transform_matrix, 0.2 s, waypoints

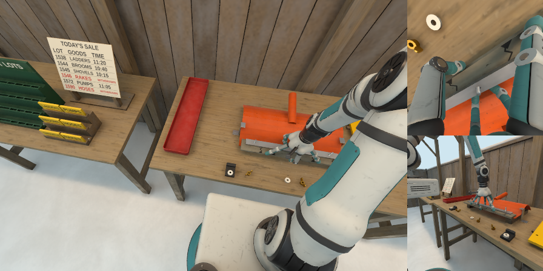R 479 -124 61, 11 0 -99, 99 1 11, 62, tips 0 -43 146, 112 -37 130, 22 31 146, -21 30 146, -113 -37 129. Base. Camera 10 200 833, 52 10 -85, 20 -98 0
matrix: -0.011 0.994 0.110 0.479 1.000 0.012 -0.002 -0.124 -0.003 0.110 -0.994 0.061; gripper: 0.062; thumb: 0.000 -0.043 0.146; index: 0.112 -0.037 0.130; middle: 0.022 0.031 0.146; ring: -0.021 0.030 0.146; little: -0.113 -0.037 0.129
base: 0.000 0.000 0.000

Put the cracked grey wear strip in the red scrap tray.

matrix: -0.002 0.995 0.099 0.477 1.000 0.003 -0.003 -0.123 -0.004 0.099 -0.995 0.059; gripper: 0.046; thumb: 0.000 -0.020 0.138; index: 0.105 -0.034 0.136; middle: 0.010 0.014 0.138; ring: -0.010 0.013 0.139; little: -0.106 -0.034 0.134
